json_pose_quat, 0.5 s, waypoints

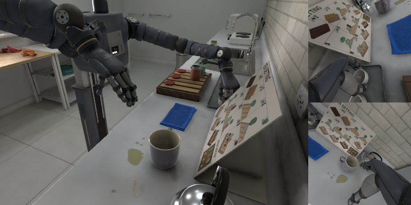R 388 -412 1124, 0 0 -100, 100 0 0, 96, tips 15 -12 123, 21 106 124, 4 106 125, -13 107 122, -28 104 102. L 665 64 936, 0 0 -100, -49 87 0, 42, tips 15 -19 124, 24 -75 125, 6 -76 125, -10 -40 62, -21 -40 56. Base. Camera 681 -808 1364, -35 80 -48, 92 40 0
{"right": {"position": [0.388, -0.412, 1.124], "rotation": [0.000, -0.707, -0.707, 0.000], "gripper": 0.096, "thumb": [0.015, -0.012, 0.123], "index": [0.021, 0.106, 0.124], "middle": [0.004, 0.106, 0.125], "ring": [-0.013, 0.107, 0.122], "little": [-0.028, 0.104, 0.102]}, "left": {"position": [0.665, 0.064, 0.936], "rotation": [0.002, 0.252, -0.968, 0.001], "gripper": 0.042, "thumb": [0.015, -0.019, 0.124], "index": [0.024, -0.075, 0.125], "middle": [0.006, -0.076, 0.125], "ring": [-0.010, -0.040, 0.062], "little": [-0.021, -0.040, 0.056]}, "base": [0.000, 0.000, 0.000]}

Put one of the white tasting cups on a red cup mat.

{"right": {"position": [0.388, -0.412, 1.125]}, "left": {"position": [0.642, 0.065, 0.976], "rotation": [0.001, 0.251, -0.968, 0.000], "gripper": 0.027, "thumb": [0.016, -0.029, 0.122], "index": [0.023, -0.069, 0.124], "middle": [0.006, -0.070, 0.124], "ring": [-0.010, -0.041, 0.057], "little": [-0.021, -0.041, 0.052]}}
